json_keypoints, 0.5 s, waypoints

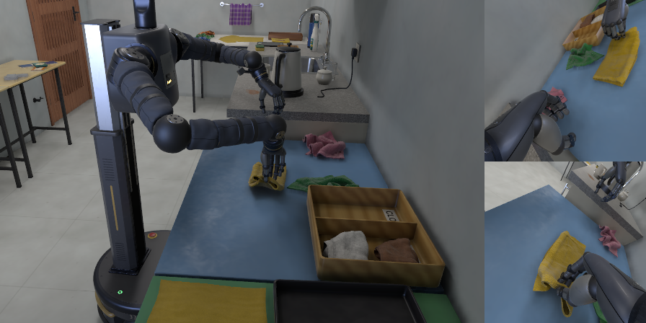R 493 -192 68, -1 -11 -99, 0 99 -11, 3, tips 15 35 125, 22 52 126, 4 55 125, -13 47 122, -28 49 109. L 467 211 155, -1 0 -100, -86 51 1, 36, tips 14 -21 124, 21 -72 125, 4 -72 125, -13 -73 122, -28 -75 109. Base. Camera 558 -1333 670, -11 89 -43, 99 14 2
{"right": {"points": [494.9, -178.0, 187.2, 493.2, -203.3, 69.3, 493.1, -180.1, 66.7], "thumb": [15.0, 35.2, 125.0], "index": [22.1, 52.4, 125.9], "middle": [4.4, 54.8, 125.5], "ring": [-12.6, 47.1, 121.8], "little": [-27.6, 49.1, 109.0]}, "left": {"points": [467.9, 211.1, 274.8, 442.8, 225.3, 155.0, 491.3, 196.8, 154.6], "thumb": [14.5, -21.1, 123.7], "index": [21.0, -72.4, 125.0], "middle": [3.8, -72.4, 125.1], "ring": [-12.6, -72.6, 122.0], "little": [-27.9, -74.9, 109.2]}, "base": [0.0, 0.0, 0.000]}

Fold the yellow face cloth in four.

{"right": {"points": [493.0, -149.4, 202.2, 492.8, -185.0, 87.2, 492.6, -165.4, 82.9], "thumb": [17.6, 60.4, 115.1], "index": [20.2, 39.5, 120.7], "middle": [4.7, 48.9, 122.7], "ring": [-12.5, 47.8, 121.8]}, "left": {"points": [467.8, 211.2, 274.6, 442.6, 225.5, 154.8, 491.3, 196.9, 154.4], "thumb": [14.6, -20.9, 123.8], "index": [20.9, -72.5, 125.0], "middle": [3.8, -72.4, 125.0], "ring": [-12.6, -72.7, 121.9], "little": [-27.8, -75.4, 109.2]}}
